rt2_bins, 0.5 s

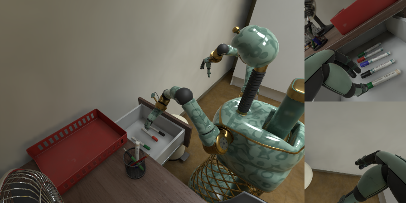R 349 -216 303, 0 0 -100, 81 -59 0, 81, tips 13 -10 103, 18 89 104, 3 90 105. L 422 216 129, 19 20 -96, 24 -96 -15, 24, tips 13 -21 105, 18 -57 105, 3 -58 105. Camera -29 650 819, 53 -55 -64, -74 -68 -3

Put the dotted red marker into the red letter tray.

0 128 128 128 128 128 128 0 128 128 128 128 128 128 128 128 128 143 112 88 81 156 81 179 128 128 128 128 128 128 128 128 128
